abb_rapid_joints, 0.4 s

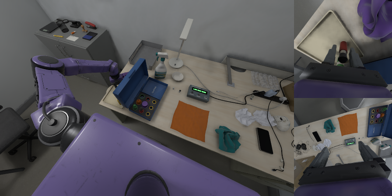R joints 156 42 61 80 66 156 149, 428 -264 628, 0 0 -100, 0 100 0, 94. L joints 92 68 51 85 88 69 35, 437 433 46, -15 -15 -98, 71 -70 0, 42. Torso joints 800. Base. Head 25 62. Camera 109 27 747, 43 20 -88, 42 -91 0
T_ROB_R: MoveAbsJ [155.7,41.6,60.6,80.3,66.3,156.0,149.1], vmax, fine, tool0;
T_ROB_R: g_MoveTo 94.0;
T_ROB_L: MoveAbsJ [91.7,67.8,50.8,84.8,88.1,69.4,34.6], vmax, fine, tool0;
T_ROB_L: g_MoveTo 41.7;
Set_torso [800.5];
Set_base [0.0,0.0,0.0];
Set_head [24.9,62.0];

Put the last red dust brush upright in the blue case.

T_ROB_L: MoveAbsJ [91.6,67.7,50.8,84.8,88.1,69.4,34.6], vmax, fine, tool0;
T_ROB_L: g_MoveTo 39.8;
